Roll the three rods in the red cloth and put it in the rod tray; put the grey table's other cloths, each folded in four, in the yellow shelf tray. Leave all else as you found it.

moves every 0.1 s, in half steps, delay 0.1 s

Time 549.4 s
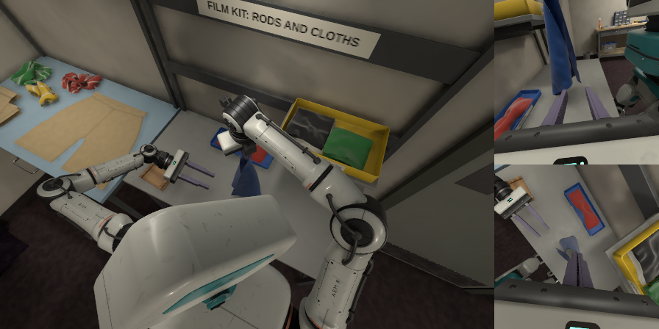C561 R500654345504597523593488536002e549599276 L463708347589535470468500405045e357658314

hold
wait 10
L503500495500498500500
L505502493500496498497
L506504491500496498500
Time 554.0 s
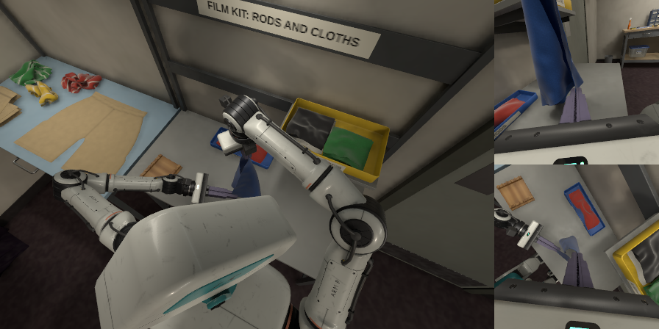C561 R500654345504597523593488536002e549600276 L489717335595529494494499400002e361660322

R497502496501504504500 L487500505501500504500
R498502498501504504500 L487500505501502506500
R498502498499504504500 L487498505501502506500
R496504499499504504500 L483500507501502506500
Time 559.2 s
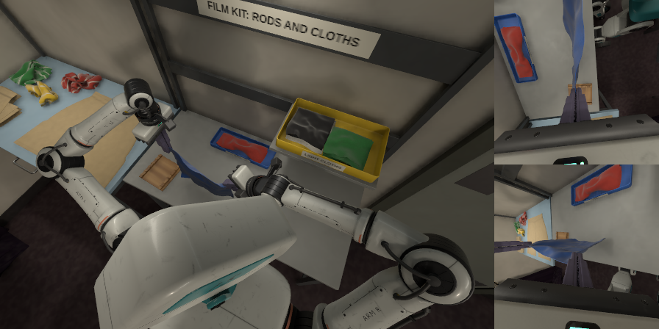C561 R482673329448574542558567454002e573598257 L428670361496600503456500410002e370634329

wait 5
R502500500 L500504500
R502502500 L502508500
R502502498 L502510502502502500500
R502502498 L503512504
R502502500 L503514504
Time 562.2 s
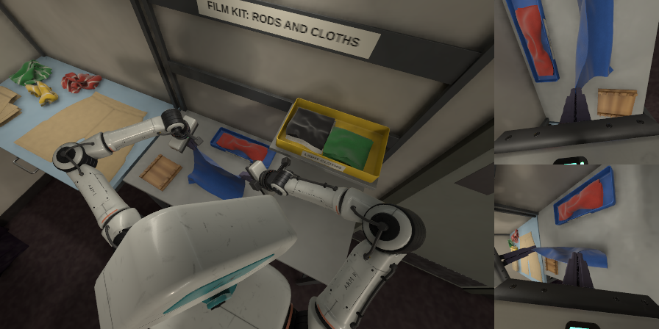C561 R495703352453574548552567447002e568608276 L442704387501596528456525414002e374641335

R510528518500504500500 L507526517504500499500
R509524516 L507524515504500499500
R507522513500502500500 L507520513504500499500
R506518511 L506516509504500499500
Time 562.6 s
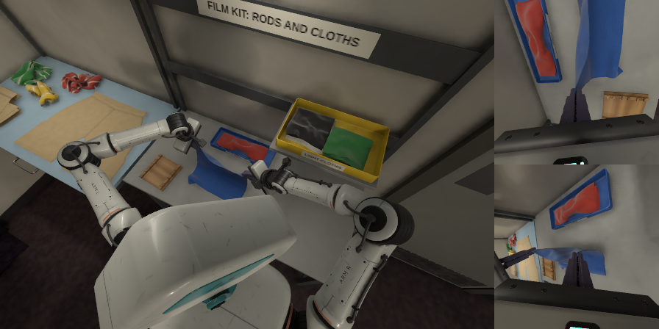C561 R497709356454574549551567446002e567612279 L443710391501595531457528414002e376643336

R506514509502502500500 L504514507
R505512507 L504512507502500498500
R504510507500502500500 L503508505502500498500
R503508505 L503506505502500500500
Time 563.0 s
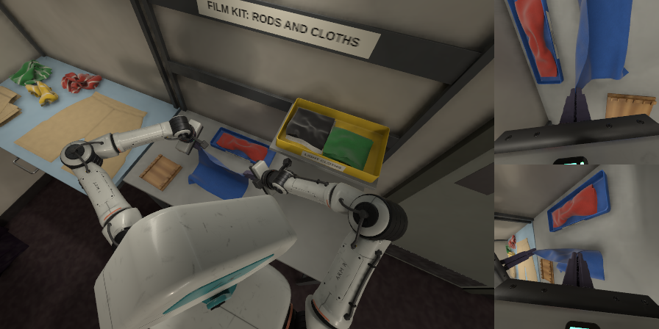C561 R498712358454574550550567446002e565613281 L445713393502595532457530415002e376643337

R503506504 L503506504
R500504502 L500504502
hold
hold
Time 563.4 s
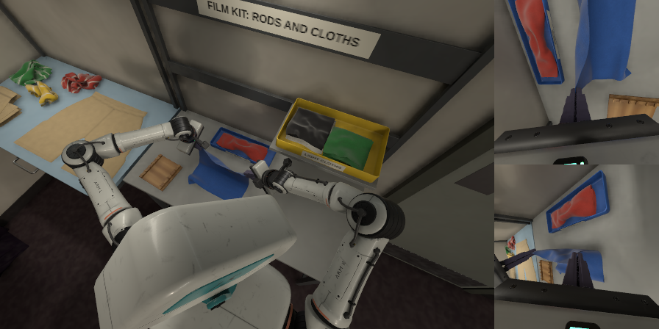C561 R499714359455574550550567445002e565614282 L445715394502594533457531415002e377644338

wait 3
R500500498 L498500498
R499500494 L497500495502500500500
R498500490 L496500493
R496500489 L496500491
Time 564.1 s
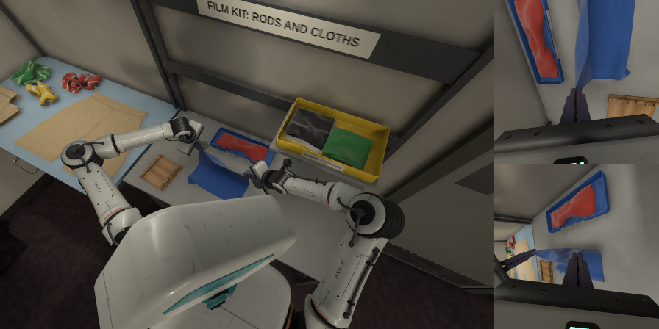C561 R499714359455574550550567445002e564613282 L445715393502594534457531415002e376644337

R495500487500498502500 L496500489
R495500485 L493500487502500500500
R494500481500498502500 L493500483
R491502477502498502500 L490502480502498500500
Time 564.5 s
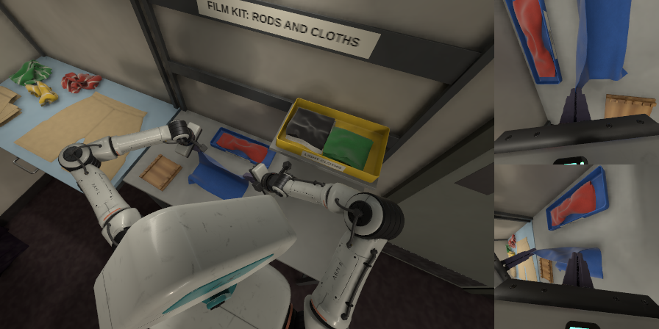C561 R498714356454573550550568446002e562611281 L443715391502594534457532415002e374645336

R489502476502496502500e475480495 L489502478504498499500
R489502474e483486495 L487504476
R486506470500494500500e481488498 L486508472502500500500
R484512469500492500500e480492500 L484512471
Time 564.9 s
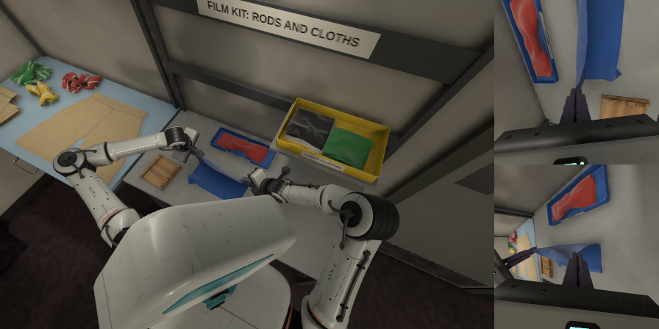C561 R496714351452572549550569448002e557607280 L441715386502593537458534416002e370647332

R484520469500492500500e479500506 L484520471
R484526469500492502500 L486526470502500498500
R484530469500490502500e487510515 L486530470
R484532471500490500500e497518517 L486530470
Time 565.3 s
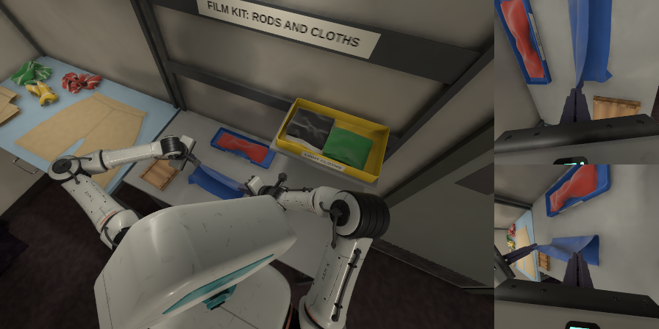C561 R492718344449572547553569451002e552606281 L438719380503593538458536416002e366651327

R484534473500492500500e505524517 L487532474
R487536474500494500500e508528519 L489532476498500502500
R487536478500494500500e510532520 L489530478
R490534482500492500500e512530518 L490530482498500500500
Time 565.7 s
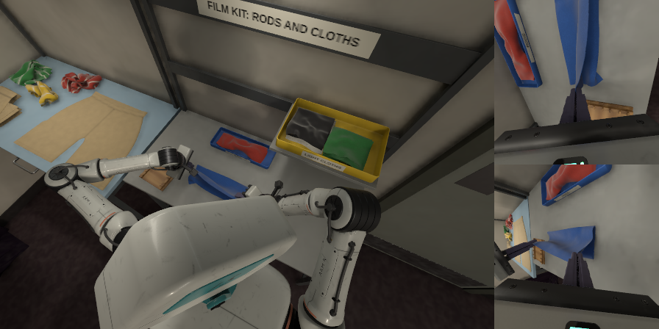C561 R489726338446572544556570455002e552611285 L435726374503593538458535416002e362654324

R491530485500494500500e511530516 L493530487498500500500
R493528487500496500500e513528514 L496528489
R496526489500496500500e511526512 L496526491498500500500
R496522493e510524510 L495524493496500501500
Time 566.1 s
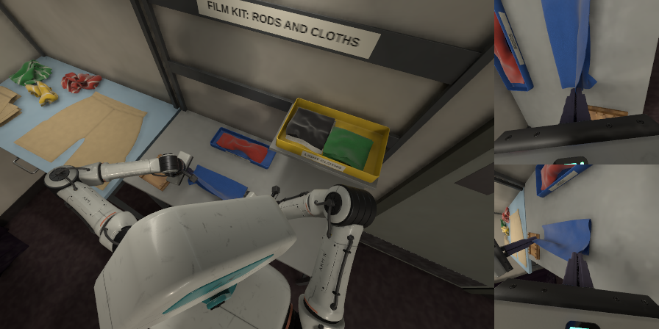C561 R487733334444572541558570458002e554618289 L433733370502593537458534416002e362655323

R497518495500498500500e508520509 L497520495
R497516495e505516507 L499516496498500502500
R497514496500498500500e505516507 L499514496
R500510498e505512505 L498512498
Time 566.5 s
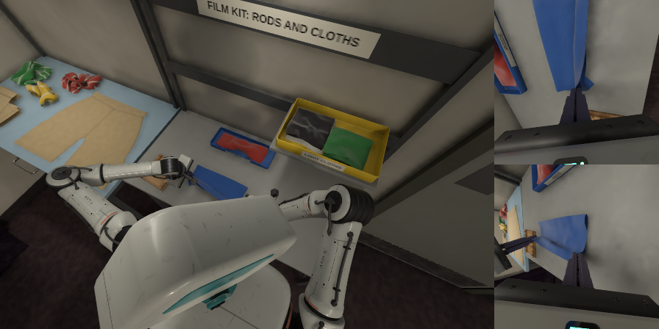C561 R486737333443572540559570459002e556622291 L433737369502594535458532415002e362655323

R500508498e505508503 L498510498
R500506498 L500508498498500500500
R500504498
hold
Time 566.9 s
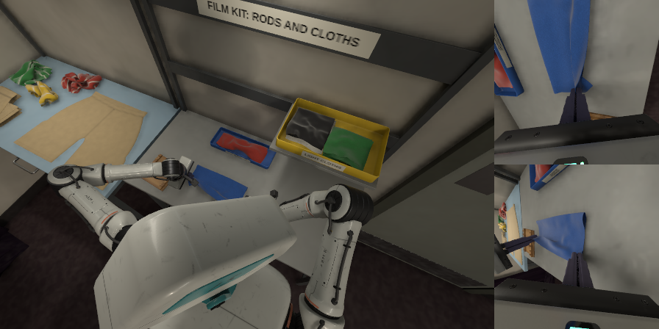C561 R486739332443572540559570459002e557624292 L432740368501594534458531415002e363655324

hold
hold
R500498500500498500512 L500500500500500500518
R500496500
L500500498498500500500
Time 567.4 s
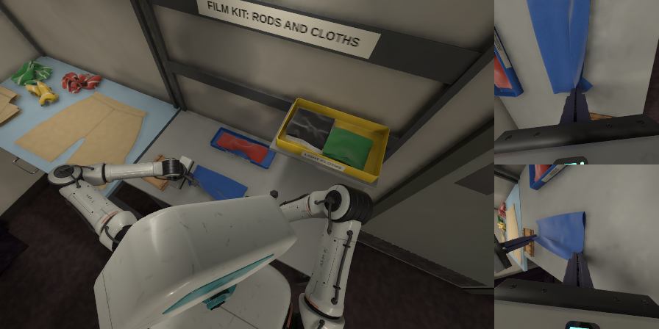C561 R486739332443572539559570459002e557624292 L432740368501594534458531415002e363655324

R502498498 L497500496496500501500
R503500495 L497500495494500501500
R505500495 L494502491490500502500
R505498495 L493502485491500504500
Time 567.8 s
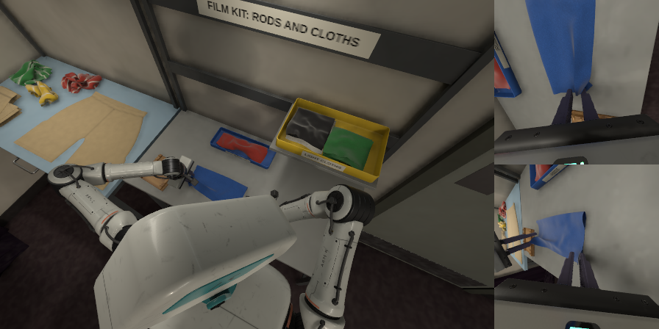C561 R486739332443572539559570459014e558624291 L432740368500595531457528414020e363655324

R505498495e509500496 L490502482491500504500
R507498493e511500496 L490502482491502504500
R506498491e511500496 L491500484490502502500
R507498493e511500496 L491500484488500502500
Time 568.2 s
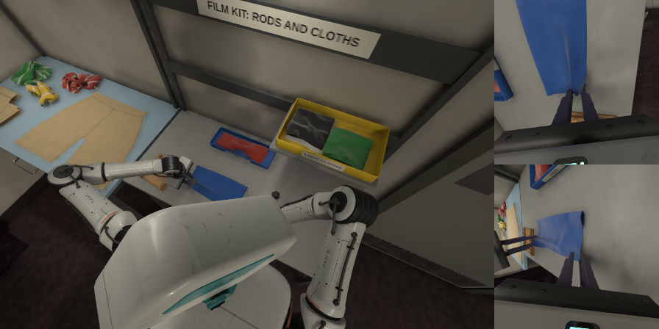C561 R487738330443572539559570459014e559624291 L430740364498597524456521413020e363655324

R507496493e513498493 L491500484491498504500
R509496492e515500493 L491500484491500504500
R510494490500500500503e516496491 L491500484491500504500
R510492490e516498491 L493500487490500502500
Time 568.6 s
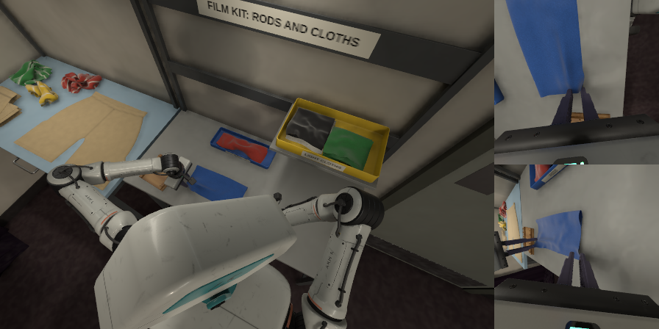C561 R489738329443572539559570459014e562624289 L428740360496599517456513411020e362655324

R515490491500500500504e520496488 L494500489492500502500
R516486491e521490484 L494490489492500502500
R521480492e524484477 L496478489494500499503
R523474491e529482472 L498466492494500499500
